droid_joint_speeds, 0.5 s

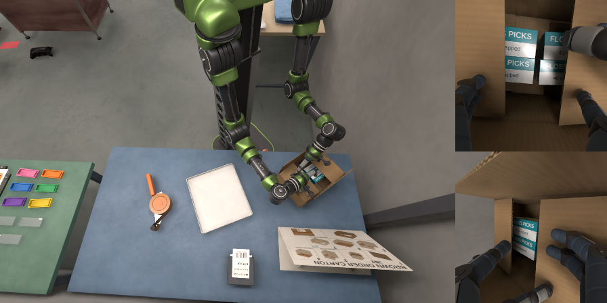R joints 7 14 81 -96 94 -100, 583 -74 931, 20 68 -70, 14 -73 -67, 50, tips 0 -36 146, 12 34 147, -12 27 145. L joints -20 10 101 38 -88 112, 517 -14 911, 14 -5 -99, -4 -100 5, 126, tips 0 72 146, 12 -68 147, -12 -75 145. Torso joints 663. Base. Camera 597 -550 1910, -35 23 -91, 59 81 -3

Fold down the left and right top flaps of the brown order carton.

[0.05, 0.01, 0.03, 0.01, 0.06, 0.03, 0.56, 0.000, 0.000, 0.000, 0.000, 0.000, 0.000, 0.000, 0.007, 0.001, -0.04, 0.02, -0.14, -0.10, 0.09, -0.04, 0.13, 0.000, 0.000, 0.000, 0.000, -0.006, -0.001, 0.000, 0.008, 0.002, 0.000, 0.000, 0.000, 0.000]
